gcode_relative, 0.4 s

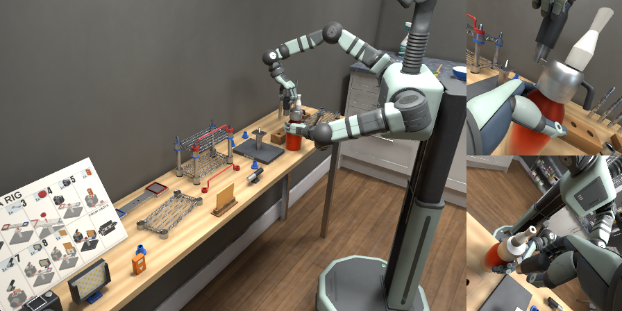R 494 -227 257, 1 -1 -100, -87 49 -1, 44, tips 12 11 105, 18 68 106, 4 68 106, -10 67 102. L 450 -266 120, 14 -95 -27, -99 -14 -1, 70, tips 13 2 105, 17 -82 106, 3 -79 107, -10 -81 104. Base. Camera 427 1490 914, 16 -86 -49, -98 -18 1

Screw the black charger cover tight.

T1 G91 G1 X1.1 Y-0.3 Z-0.2 A-0.7 B0.4 C35.0 S33.1
T1 M100 (thumb) -0.4 5.8 0.0
T1 M100 (index) -0.2 -5.1 0.0
T1 M100 (middle) -1.0 -6.9 0.1
T1 M100 (ring) 0.0 -4.5 0.0
T2 G91 G1 X0.0 Y0.0 Z0.0 A0.0 B0.0 C0.0 S54.4
T2 M100 (thumb) 1.1 -0.3 0.0
T2 M100 (ring) -1.5 -0.1 0.1
